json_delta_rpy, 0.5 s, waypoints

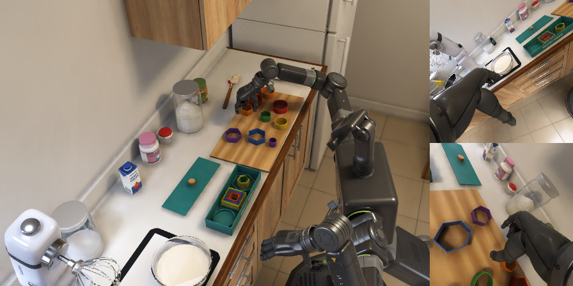R 455 -473 105, 0 1 -100, 97 24 0, 42, tips 15 7 125, 14 86 125, 7 43 74, -10 41 66, -21 39 60. L 302 372 284, 0 0 -100, -94 34 0, 96, tips 15 12 123, 21 -106 124, 4 -106 125, -13 -107 122, -28 -104 102. Base. Camera 372 1023 1331, 11 -72 -69, -99 -10 -6

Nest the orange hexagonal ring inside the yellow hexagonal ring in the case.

{"right": {"position": {"x": 2.5, "y": -97.0, "z": -27.3}, "rotation": {"roll": -0.1, "pitch": -0.1, "yaw": -7.8}, "thumb": {"thumb_x": 0.0, "thumb_y": 0.1, "thumb_z": 0.0}, "index": {"index_x": 0.0, "index_y": 0.2, "index_z": 0.0}, "middle": {"middle_x": 0.0, "middle_y": 0.5, "middle_z": -0.3}, "ring": {"ring_x": 0.0, "ring_y": 0.1, "ring_z": 0.1}, "little": {"little_x": 0.2, "little_y": -0.1, "little_z": 0.0}}, "left": {"position": {"x": 0.0, "y": -0.4, "z": 0.1}}}
